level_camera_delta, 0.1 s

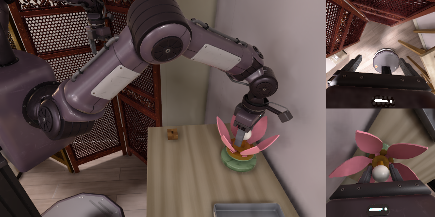R 245 478 517, -5 100 5, -69 0 -73, 50. L -288 341 952, 0 100 0, 80 0 -60, 110. Base. Camera 577, -2 57 82, 100 3 0

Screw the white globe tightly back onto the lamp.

R499500499500481500487 L500500500500500500500 B500500500
